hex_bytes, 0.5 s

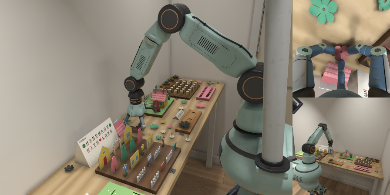R -74 597 993, 0 100 0, -45 0 -89, 33, tips 0 -25 132, 21 12 133, -21 12 132. Base. Camera 616, -2 39 92, 100 5 0

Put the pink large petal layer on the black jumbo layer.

B9C603625800800800DF3800800800800800800800800800800800800
